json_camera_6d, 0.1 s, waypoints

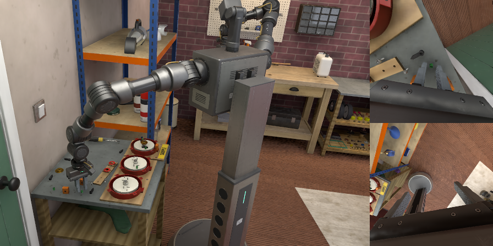R 245 -388 1972, -7 90 44, 77 -23 60, 110. L -478 302 1408, -7 90 44, -75 24 -61, 24. Base. Camera 949, 7 -90 -44
{"right": {"position": [0.245, -0.388, 1.972], "rotation": [-0.633, -0.380, 0.674, 0.770, -0.228, 0.595], "gripper": 0.110}, "left": {"position": [-0.478, 0.302, 1.408], "rotation": [0.653, 0.375, -0.658, -0.753, 0.237, -0.613], "gripper": 0.024}, "base": [0.000, 0.000, 0.000]}

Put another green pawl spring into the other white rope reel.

{"right": {"position": [0.245, -0.389, 1.972], "rotation": [-0.633, -0.380, 0.674, 0.770, -0.228, 0.596], "gripper": 0.110}, "left": {"position": [-0.479, 0.309, 1.412], "rotation": [0.652, 0.375, -0.659, -0.755, 0.235, -0.612], "gripper": 0.024}, "base": [0.000, 0.000, 0.001]}
